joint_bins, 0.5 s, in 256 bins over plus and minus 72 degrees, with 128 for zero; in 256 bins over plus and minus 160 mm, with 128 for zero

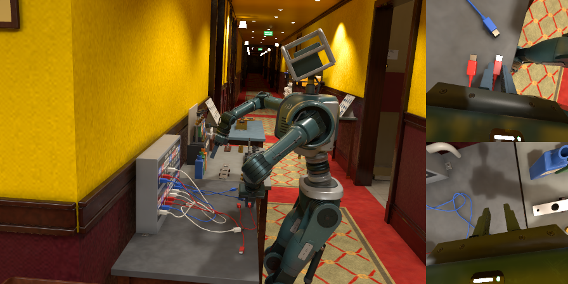R joints 98 62 -112 119 68 -65 62, 459 -266 160, 34 0 -94, 0 -100 0, 29. L joints 58 44 -110 125 38 -38 12, 259 30 16, 5 -57 -82, -100 -9 0, 16. Torso joints 444. Base. Camera 287 1739 645, 8 -98 -20, -99 -9 4

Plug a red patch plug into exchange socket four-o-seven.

128 128 128 128 128 128 128 67 132 131 131 135 131 123 131 0 128 128 128 128
